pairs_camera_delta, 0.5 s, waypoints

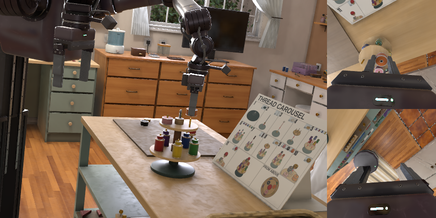R -217 -71 1119, -13 97 22, -33 17 -93, 110. L 91 4 1516, -13 97 23, -13 21 -97, 35. Base. Camera 542, 13 -97 -22

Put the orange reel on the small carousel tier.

R: position x=+0 y=+0 z=+0 rotation rx=+0.1 ry=+0.0 rz=+0.0 | L: position x=-4 y=+30 z=+9 grip=-35 | base forward=+0 left=+0 turn_left=+0.0
